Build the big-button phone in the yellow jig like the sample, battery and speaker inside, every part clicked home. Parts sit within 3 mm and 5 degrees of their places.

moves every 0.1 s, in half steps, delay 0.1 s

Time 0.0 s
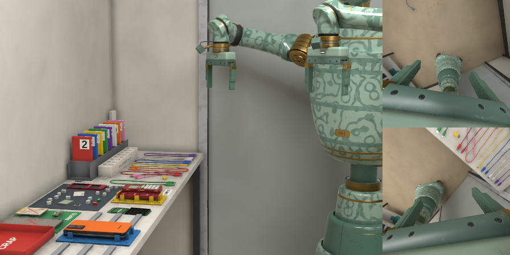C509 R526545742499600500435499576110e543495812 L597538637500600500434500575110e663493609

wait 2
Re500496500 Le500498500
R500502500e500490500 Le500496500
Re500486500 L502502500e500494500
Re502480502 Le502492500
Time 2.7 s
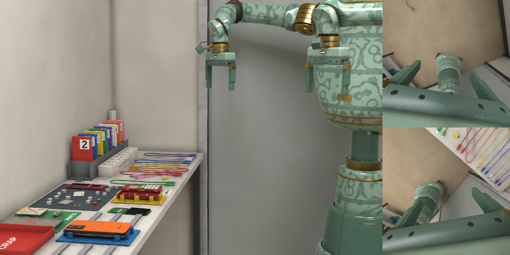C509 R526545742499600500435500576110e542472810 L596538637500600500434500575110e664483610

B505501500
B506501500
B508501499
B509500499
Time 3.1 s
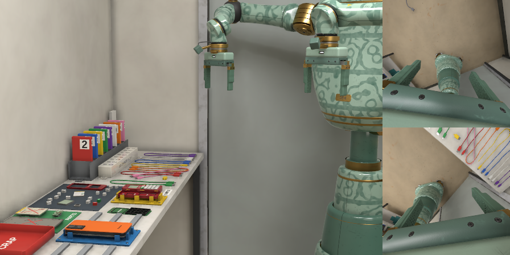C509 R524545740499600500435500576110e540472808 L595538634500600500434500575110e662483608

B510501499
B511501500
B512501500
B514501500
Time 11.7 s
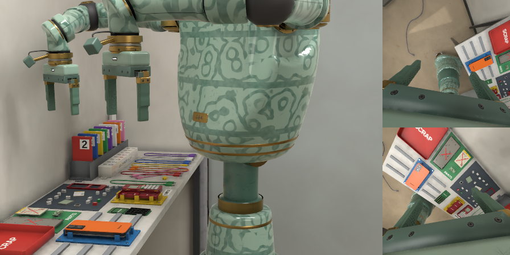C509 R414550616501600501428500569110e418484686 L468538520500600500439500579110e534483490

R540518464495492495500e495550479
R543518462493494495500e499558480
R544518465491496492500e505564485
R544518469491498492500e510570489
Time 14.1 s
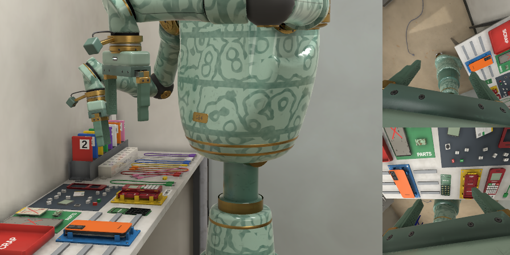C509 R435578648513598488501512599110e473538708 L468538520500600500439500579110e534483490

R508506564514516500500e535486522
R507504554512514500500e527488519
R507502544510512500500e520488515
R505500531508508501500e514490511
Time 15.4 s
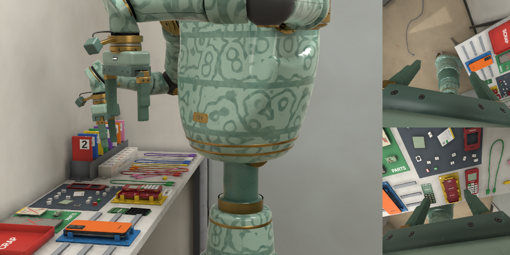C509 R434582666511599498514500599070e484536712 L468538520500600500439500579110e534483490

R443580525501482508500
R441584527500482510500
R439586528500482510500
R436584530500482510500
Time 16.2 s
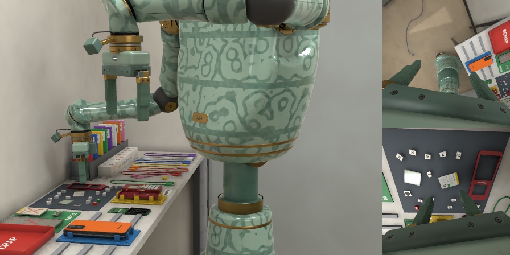C509 R408615677501600500487500599059e477548695 L468538520500600500439500579110e534483490

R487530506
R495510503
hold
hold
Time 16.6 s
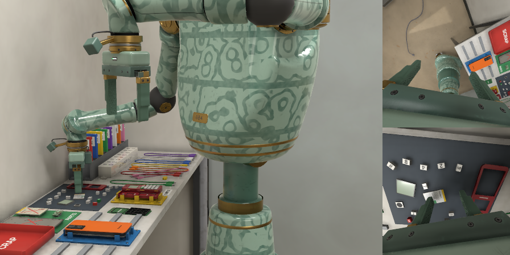C509 R406621679499600500485500599059e475549694 L468538520500600500439500579110e534483490

R502492486
R507488473
R508494465502502502500
R507504469
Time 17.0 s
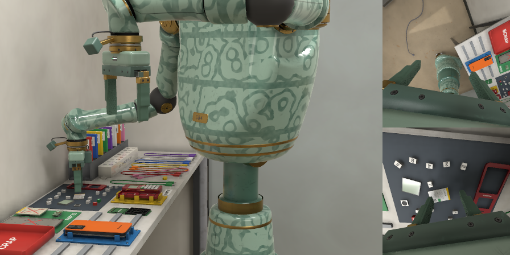C509 R407619674498600501485499599059e476549693 L468538520500600500439500579110e534483490

R503504480
hold
R502500500
R502500500
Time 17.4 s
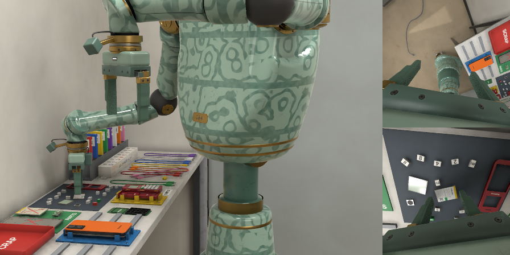C509 R407620671498600501486499599059e477550692 L468538520500600500439500579110e534483490

hold
hold
R498512500
R498522500498500500500
R498522500
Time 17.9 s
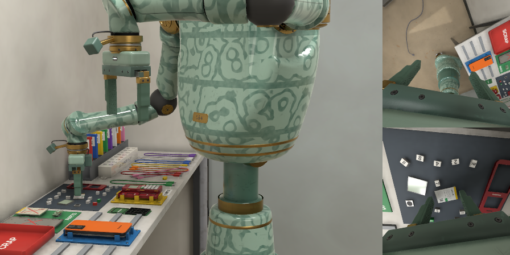C509 R407622671498600500485499599059e476550691 L468538520500600500439500579110e534483490

R500512500
R500506500
R500502500500500500487
R500500500
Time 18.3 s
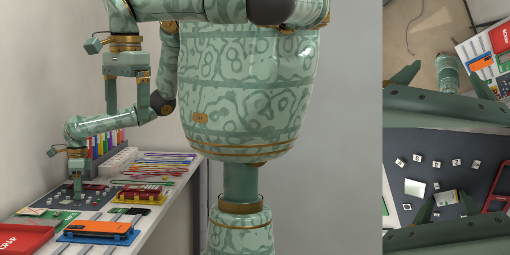C509 R407624671498600500485500599059e476551690 L468538520500600500439500579110e534483490

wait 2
R500498500500500500494
R500486500
R502472500
R516458499500490500500
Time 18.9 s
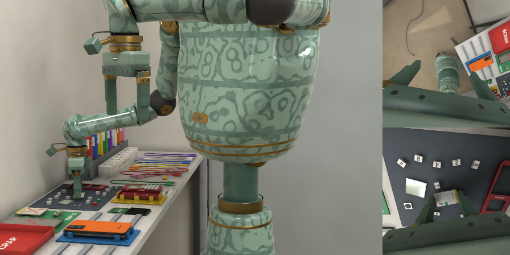C509 R407621671498600500485500599049e476550691 L468538520500600500439500579110e534483490

R537452496500476500500
R566462493500456500500
R593476489500438500500e570480544
R609488488500428498500
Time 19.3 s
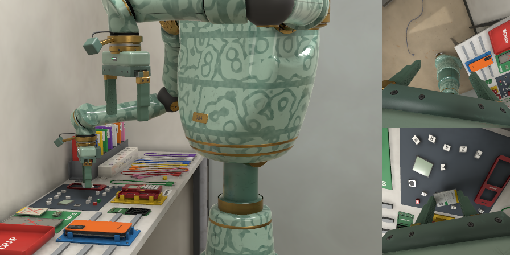C509 R417614670497600500463499593049e483548697 L468538520500600500439500579110e534483490

R616496487500426498500
R618500485500424498500
R618504485500424498500
R614506486500424500500
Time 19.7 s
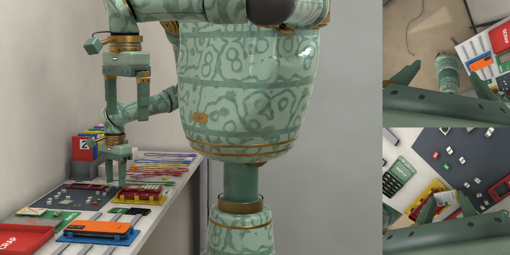C509 R445613667498600500416498554049e501539709 L468538520500600500439500579110e534483490

R603510489500430500500
R577518490500450498500
R550522494500468498500
R525514498
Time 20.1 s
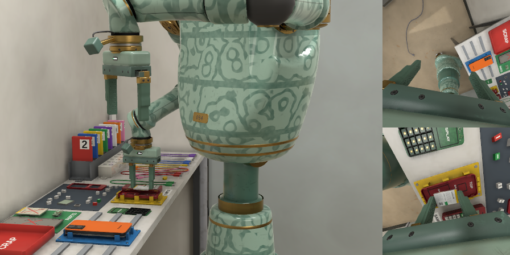C509 R461616665498600500402498519049e506533714 L468538520500600500439500579110e534483490

R508504499500496500500
hold
hold
R503498496498500500500
R505496493496498499500
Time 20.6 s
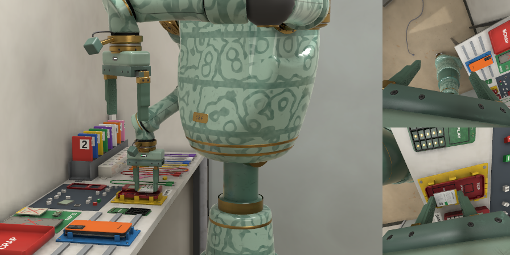C509 R463617664498600500401498515049e507532714 L468538520500600500439500579110e534483490

R505496493
hold
hold
hold
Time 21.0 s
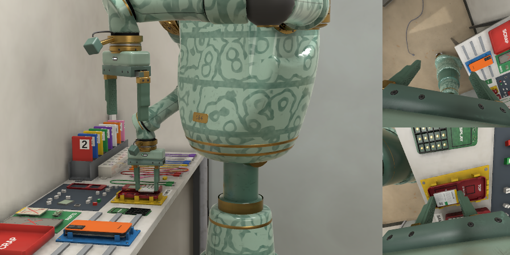C509 R463617663499600498401499514049e507532715 L468538520500600500439500579110e534483490

R500506500
R500512500
R500514500
R500514500
hold
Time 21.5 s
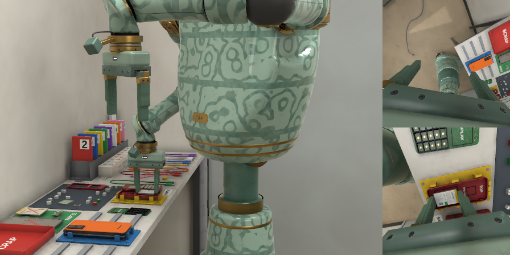C509 R463619663499600498401499514049e507533714 L468538520500600500439500579110e534483490

hold
hold
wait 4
R502498500500502500510
R502498500500502500505
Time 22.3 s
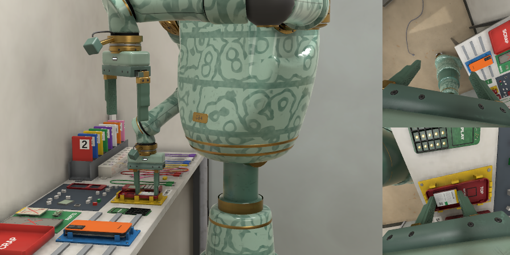C509 R463620663499600498401499514049e507533714 L468538520500600500439500579110e534483490

hold
hold
R500496500
R500488500
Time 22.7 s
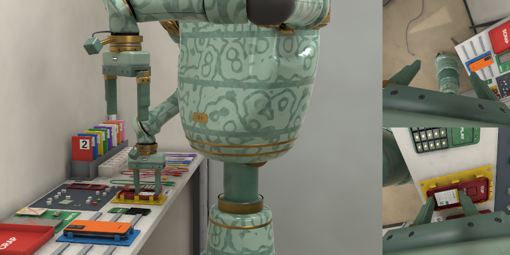C509 R464620663498600498401499515054e507533713 L468538520500600500439500579110e534483490

R500484502
R497490504
hold
hold
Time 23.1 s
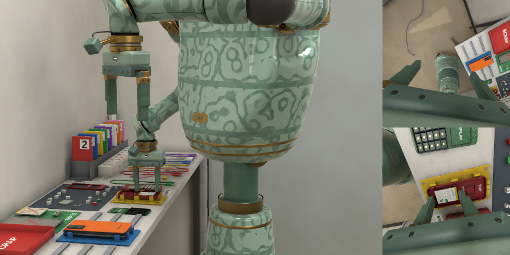C509 R463618664498600498401499515054e507532714 L468538520500600500439500579110e534483490

R500500500500500500460
R500500500502500500460
R502498500502500500460e507504495
R502498500500500500484e507502495
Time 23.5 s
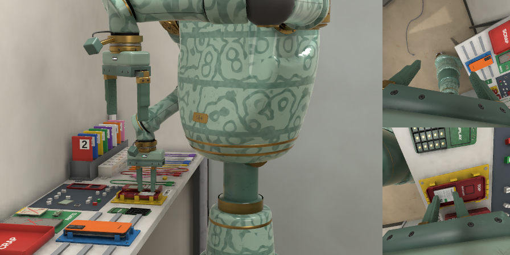C509 R463618664498600499401499515016e507532714 L468538520500600500439500579110e534483490

R500500500
R500508500
R500514500
R500516500
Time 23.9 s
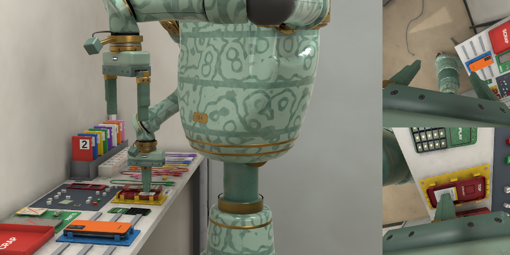C509 R463619664498600499401499515000e508533713 L468538520500600500439500579110e534483490

R500516500
R500518500
R500522500
R500524500
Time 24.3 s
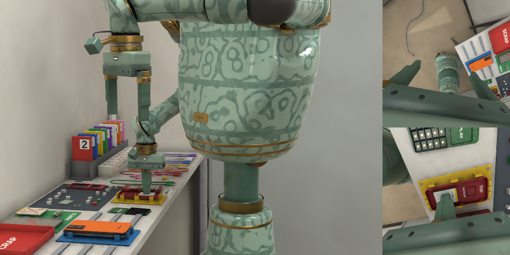C509 R463620664498600499401498515000e507533713 L469538520500600500439500579110e534483490

hold
hold
R500500500
R498478500498502500500
R485464495498512500500
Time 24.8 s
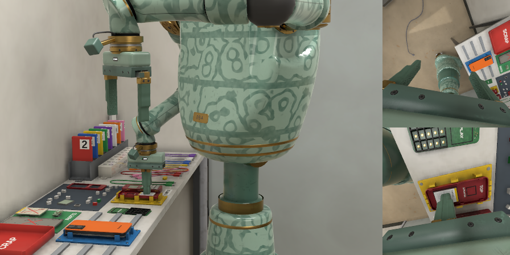C509 R463618664499600499401499516000e507533714 L468538520500600500439500579110e534483490

R467466490500528500526
R438476482500550500500
R411484473500570500500e480564436
R398492469500582500500
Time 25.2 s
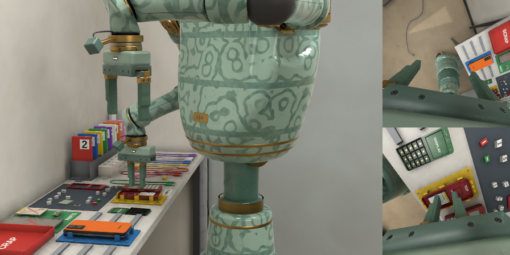C509 R451613660498600499413499548026e505540707 L468538520500600500439500579110e534483490

R396496468500586500500
R392498466500588500500
R394502468500588500500
R396508469502586500500
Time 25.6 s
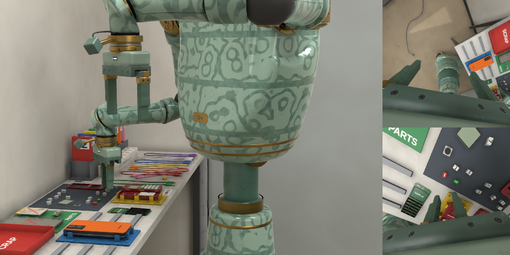C509 R428613653498600499459500591026e493553688 L468538520500600500439500579110e534483490

R403516472502578500500
R429528478500558500500
R456538487500538502500
R480528497502518502500
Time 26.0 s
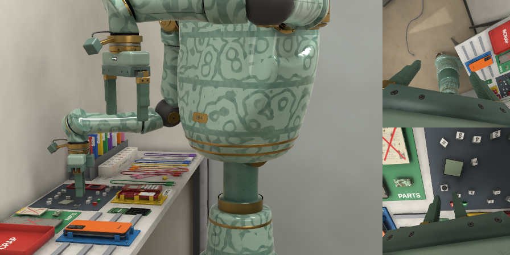C509 R412618648499600500503500600026e480557673 L468538520500600500439500579110e534483490

hold
hold
R502500500500500502500
hold
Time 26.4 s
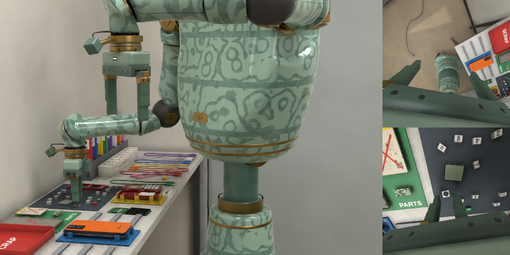C509 R411619648498600500506500600026e480557673 L468538520500600500439500579110e534483490

hold
R500512500
R500524500
R500522500
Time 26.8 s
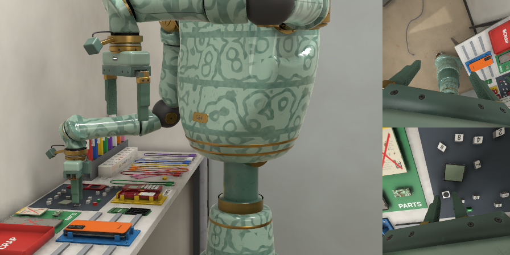C509 R411622648498600500506500600026e480557673 L468538520500600500439500579110e534483490

R500512500
R500506500
hold
hold
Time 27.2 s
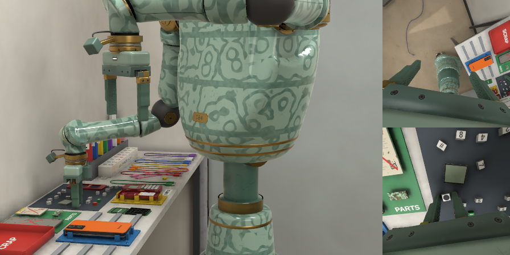C509 R411624648498600500506500600026e479557673 L468538520500600500439500579110e534483490

R500500502500500500487
hold
hold
hold
R500496500500500500494
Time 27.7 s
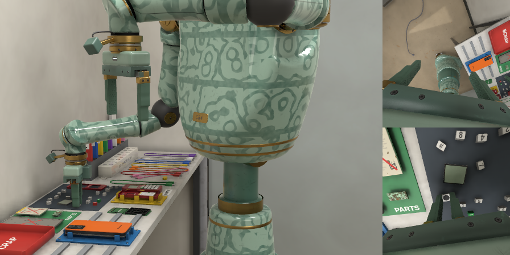C509 R411624648498600500506500600017e479557673 L468538520500600500439500579110e534483490

R500486500
R504472501
R517456507
R536448516500502500500
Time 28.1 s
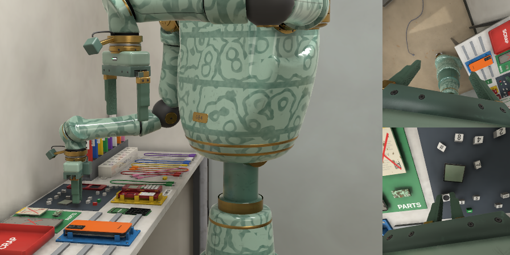C509 R411620648498600500506500600017e480557673 L468538520500600500439500579110e534483490

R562460529500506500500
R583478540500506498500
R594490546500506498500
R598498547500508498500
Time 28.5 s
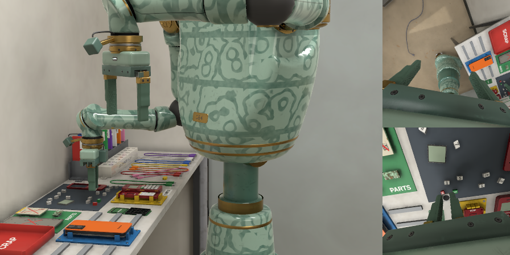C509 R428613656498600500510500600017e498556679 L468538520500600500439500579110e534483490

R596504546500508500500
R590510543500506500500
R571518536500504500500
R547524524500504498500
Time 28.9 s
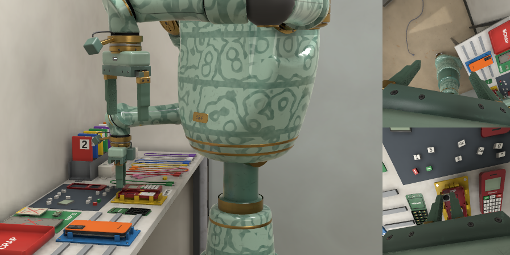C509 R446615665497600500514501599017e516549686 L468538520500600500439500579110e534483490

R524518512
R508506503
hold
hold
hold
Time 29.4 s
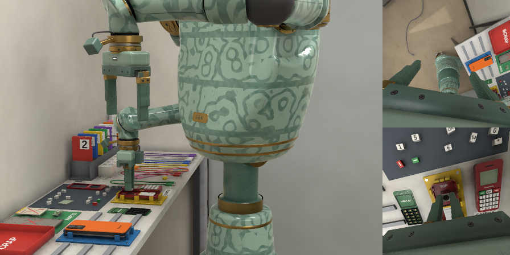C509 R449617667498600500516500599017e518548687 L468538520500600500439500579110e534483490

R500508500502500502500
R500514500
R502516500
R500512500
R500508500
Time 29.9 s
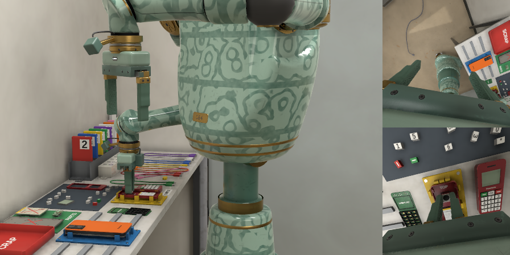C509 R449619667497600501515500599017e518548686 L468538520500600500439500579110e534483490

hold
hold
R502502500500500500510
R502502500500500500507
hold
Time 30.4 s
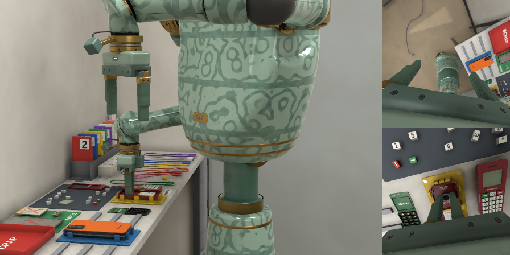C509 R449620667497600500516500599027e518548686 L468538520500600500439500579110e534483490

R500498500
R500492500
R500484500
R500484500
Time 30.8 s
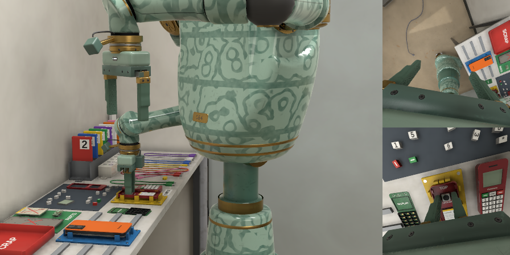C509 R449619667497600501515500599024e519548686 L468538520500600500439500579110e534483490

R500490500
R498494500
hold
hold
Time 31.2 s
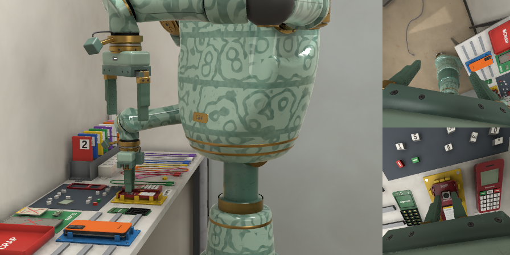C509 R449618666497600500516500599024e519548686 L468538520500600500439500579110e534483490

R502500500500500498476
hold
R500500502
hold
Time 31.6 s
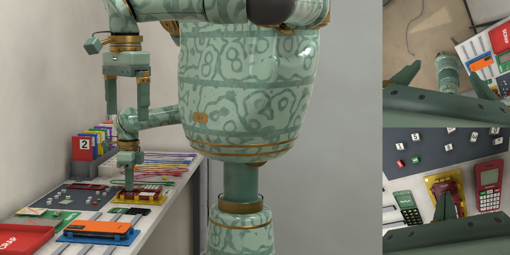C509 R449617666498600501516500599000e518548686 L468538520500600500439500579110e534483490

R500500500
R500506500
R500514500
R500516500
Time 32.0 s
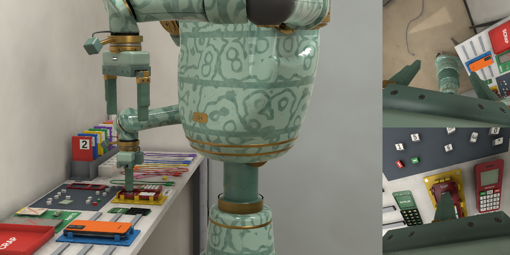C509 R449619667498600501516500599000e518549686 L468538520500600500439500579110e534483490

R502516500
R502518500
R502522500
hold
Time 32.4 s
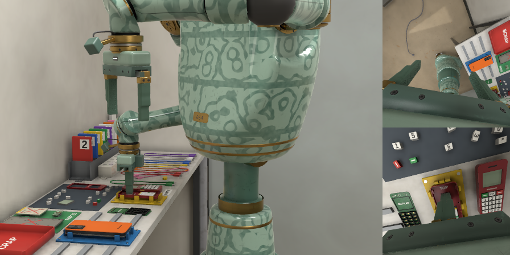C509 R449620667498600501515500599000e518549686 L469538519500600500439500579110e534483490

R496502501500500500510
R496500501500500500505
R498502502
hold
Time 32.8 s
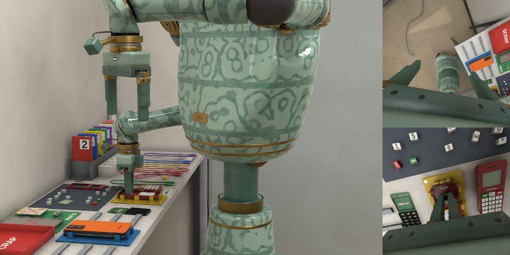C509 R448620667498600501515500599000e518549686 L468538520500600500439500579110e534483490

hold
R502488502
R500476498
R504468478500502500500
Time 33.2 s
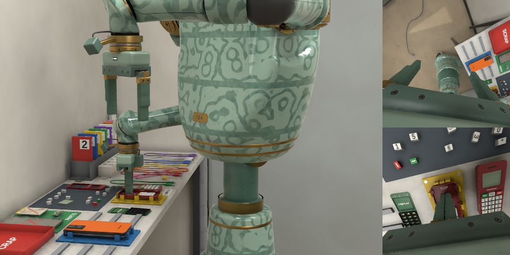C509 R448618667498600501515500599000e518548686 L468538520500600500439500579110e534483490

R509468457500504500540
R514478429500506500540
R515490411500506500540
R516498403500506500520e500514451
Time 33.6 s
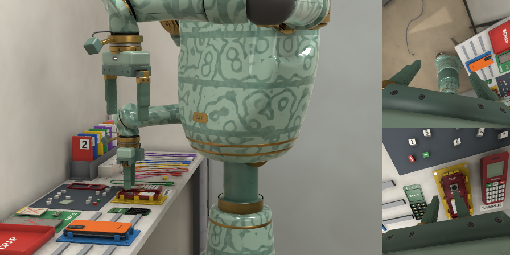C509 R451613656498600501519500598054e521551677 L468538520500600500439500579110e534483490

R518508406500506500500e493510466
R517530424500506500500e490510476
R511546447498504500500
R507534471498502500500
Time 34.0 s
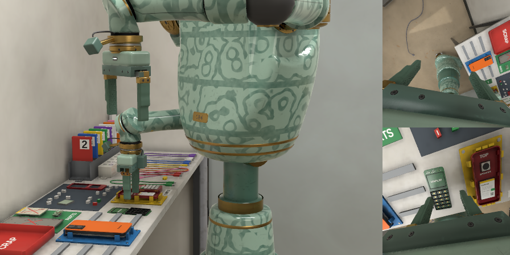C509 R454617638498600501523500597060e518553671 L468538520500600500439500579110e534483490

hold
hold
hold
R500514502
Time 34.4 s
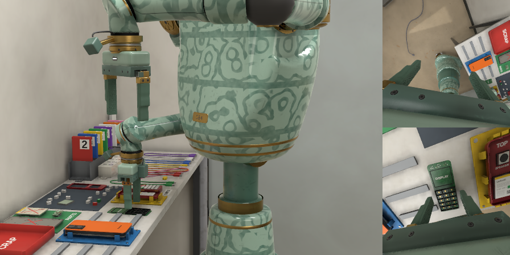C509 R455620635498600500524500597060e518553671 L468538520500600500439500579110e534483490

R500526500500502500500
R500522500
R500512500
R500506500
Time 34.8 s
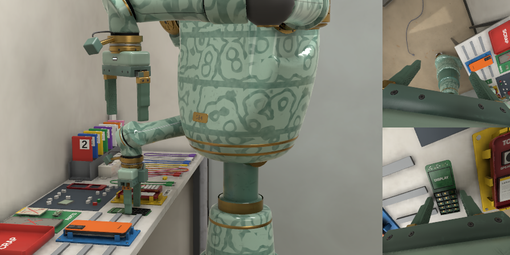C509 R455624635498600500525500597060e517554671 L468538520500600500439500579110e534483490

R500502500500500500485
hold
R500500500
hold
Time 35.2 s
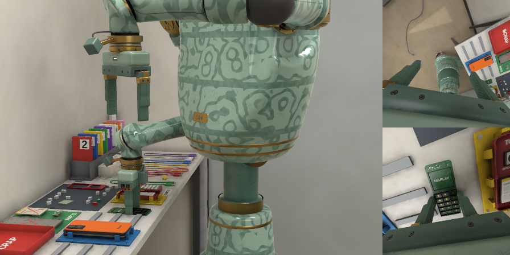C509 R455625635498600501524500597049e517554671 L468538520500600500439500579110e534483490

R500496500
R500480500498500500494
R501462506
R505448533500496500500
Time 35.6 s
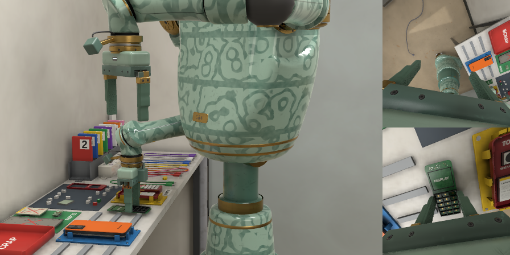C509 R454622635498600500524501597049e517554671 L468538520500600500439500579110e534483490

R512446565502494500500
R517464596500492500500
R518490612500492500500e519458590
R515508606500492500500
